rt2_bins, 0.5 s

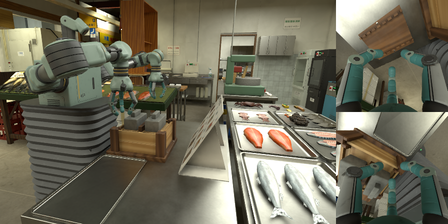R 360 -131 222, 0 2 -100, -100 -1 0, 43, tips 0 -29 146, 25 15 147, -25 15 146. L 373 313 221, 0 0 -100, -1 -100 0, 45, tips 0 30 147, 26 -15 147, -26 -15 146. Base. Camera 743 -902 427, -23 94 -24, 97 24 1

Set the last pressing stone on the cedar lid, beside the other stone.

0 135 38 129 126 128 127 176 128 128 128 129 128 128 128 128 128 128 128 128 128 128 128 175 128 128 128 128 128 128 128 128 128 128 128 128
